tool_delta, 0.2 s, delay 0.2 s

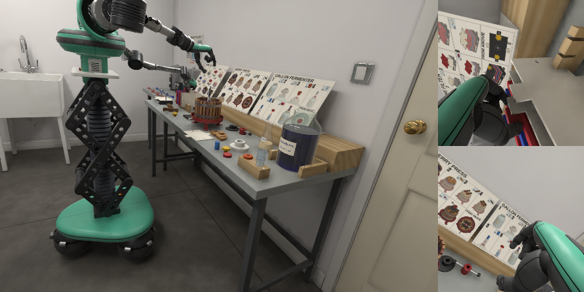R -46 37 1202, 44 86 25, 75 -51 42, 32, tips 15 14 124, 15 79 125, 6 44 74, -10 40 66, -22 39 59. L -216 254 1887, -35 71 61, -87 0 -49, 13, tips 15 -26 124, 15 -64 125, 7 -44 68, -9 -40 60, -21 -40 54. Base. Camera 1184, 4 35 94, 99 -10 0

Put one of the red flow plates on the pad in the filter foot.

R500500500500500500499t500499500i500501500m500500500r500500500l500500499 L496500497499500500487t505464485i507537481m500500496r499499497l500499497 B500500500
